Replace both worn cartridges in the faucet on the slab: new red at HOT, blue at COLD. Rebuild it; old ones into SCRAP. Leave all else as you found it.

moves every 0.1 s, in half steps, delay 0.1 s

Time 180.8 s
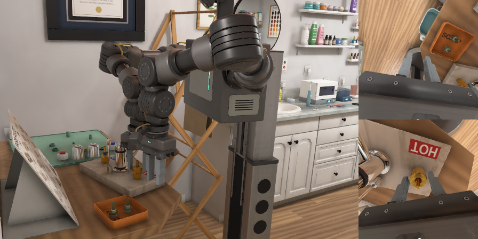C513 R467620548500600500598500479045e439526595 L486599477500600500430500572028e527504441

R500500500500396500500
R500500500500392500500
R500498500500392500500
R500500500500392500500e509468492
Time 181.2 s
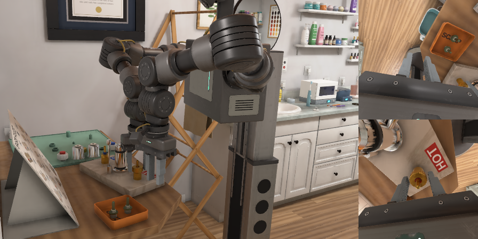C513 R467620548500600500590500545045e440522594 L486599477500600500430500572028e527504441

R500500500500394500500
R502500500500394500500
R502498500500392500500
R500498502500392500500e504492497
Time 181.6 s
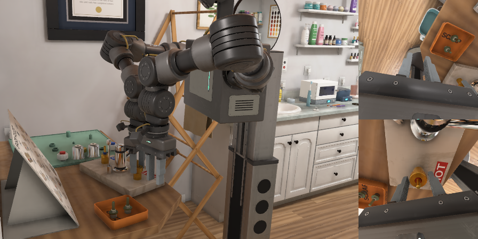C513 R467620548500600500532500595045e442516592 L486599477500600500430500572028e527504441

R500500502500392500500
R498500500500392500500e496506503
R498500500500394500500
R500500500500394500500e500500500
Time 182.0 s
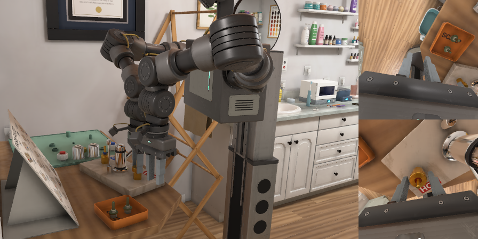C513 R467620548500600500456500590045e443515592 L486599477500600500430500572028e527504441

R502500500500392500500e500498500
R500500500500392500500e496506503
R500500500500392500500
R500500500500392500500e504494497
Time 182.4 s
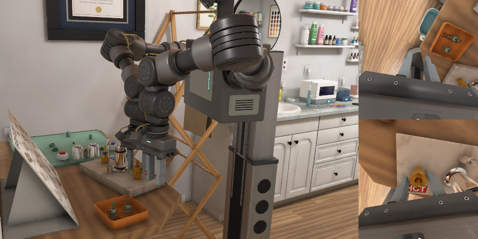C513 R467620548500600500403500523045e443515592 L486599477500600500430500572028e527504441

R500500502500392500500e498502502
R500498502500392500500
R500498500500394500500e500500500
R500500500500392500500e502502498
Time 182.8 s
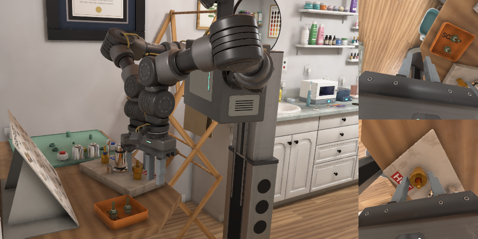C513 R467620548500600500415500447045e443514592 L486599477500600500430500572028e528504441

R500502500500394500500e498510500
R498500500500392500500
R500498500500392500500e500502500
R500498502500400500500e500504500
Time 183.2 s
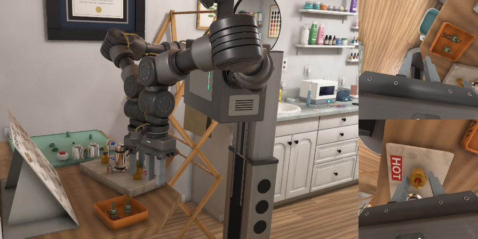C513 R467620548500600500477500403045e443514592 L486599477500600500430500572028e527504441

R500500502500436500500
hold
hold
hold
